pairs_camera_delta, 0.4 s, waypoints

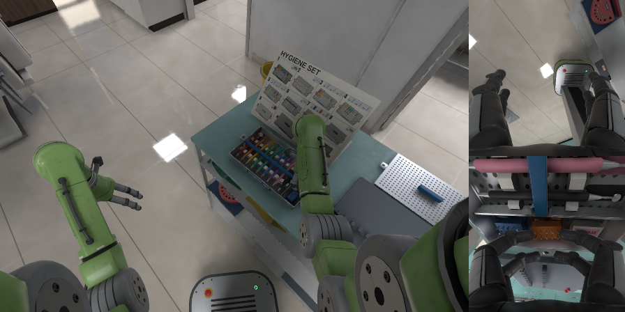R 267 110 817, 19 76 62, 69 -55 47, 35, tips 19 -26 131, 18 25 132, -18 19 130, -18 -19 130. L -367 146 681, 0 54 84, 100 -8 5, 126, tips 18 74 147, 18 -74 147, -18 -74 147, -18 74 147. Base. Head -6 57. Camera 1640, 0 -54 -84

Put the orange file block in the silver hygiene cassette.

R: position x=+0 y=+0 z=+3 grip=-15 thumb thumb_x=+0 thumb_y=+2 thumb_z=-1 index index_x=+1 index_y=-4 index_z=-2 middle middle_x=+0 middle_y=+0 middle_z=+0 ring ring_x=+0 ring_y=+0 ring_z=+0 | L: position x=+0 y=+0 z=+0 rotation rx=+0.1 ry=-0.1 rz=+0.1 | base forward=+0 left=+0 turn_left=+0.0
